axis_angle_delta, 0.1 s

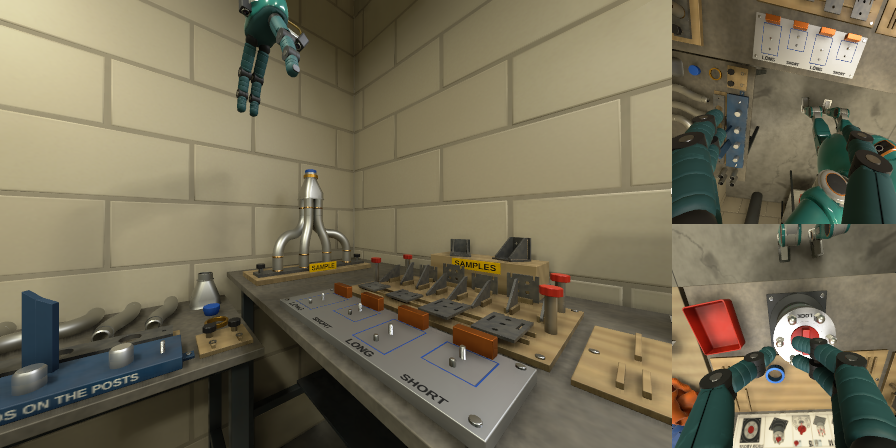R 403 -225 1051, 0 0 -100, 14 99 0, 17, tips 0 -18 146, 12 17 146, -12 17 146. L 339 403 1263, 1 0 -100, 0 -100 0, 126, tips 0 75 145, 12 -74 147, -12 -74 147. Base. Head 46 0. Camera 166 64 1044, 70 72 0, 72 -70 0

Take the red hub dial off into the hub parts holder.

right position: 0.0 0.0 0.0; gripper: 1.8; thumb: 0.0 0.0 0.0; index: 0.0 0.0 0.0; middle: 0.0 0.0 0.0
left position: 0.0 0.0 0.0; rotation: 0.56 0.83 0.01 0.1
base: 0.2 1.7 1.2
head: 0.0 -0.1
